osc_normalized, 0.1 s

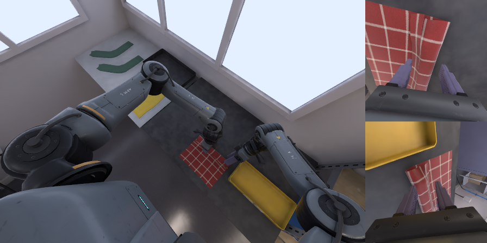R 436 -80 67, -58 16 -80, -81 -2 58, 42. L 417 42 46, 0 -17 -99, 100 3 -1, 62. Base. Camera 200 42 797, 27 28 -92, 72 -69 0

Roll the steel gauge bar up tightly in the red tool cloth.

[0.000, 0.000, 0.000, 0.000, 0.000, 0.000, 0.11, 0.001, -0.002, -0.035, 0.000, 0.000, 0.000, -0.01, 0.000, 0.000, 0.000]
